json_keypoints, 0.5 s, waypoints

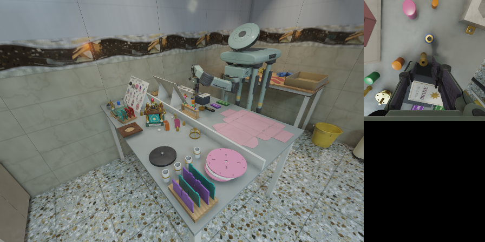R 388 -324 103, 0 -1 -100, -97 -25 0, 34. Base. Camera 1433 839 663, -51 -70 -51, -79 61 -4
{"arm": {"points": [387.7, -323.3, 223.2, 413.7, -317.1, 103.2, 361.9, -330.8, 103.2]}, "base": [0.0, 0.0, 0.000]}

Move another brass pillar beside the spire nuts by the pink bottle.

{"arm": {"points": [390.0, -321.8, 166.4, 416.0, -315.7, 46.4, 364.2, -329.3, 46.4]}, "base": [-0.2, 0.2, 0.000]}
